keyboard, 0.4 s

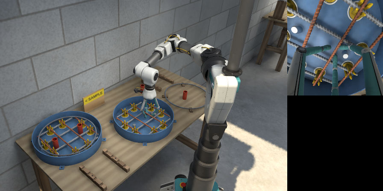R 64 1046 1277, 0 100 0, 68 0 73, 27, tips 0 -20 199, 17 10 200, -17 10 199. Base. Camera 1073, 2 57 82, 100 -4 0

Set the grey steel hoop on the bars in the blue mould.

> d3 r24 w3
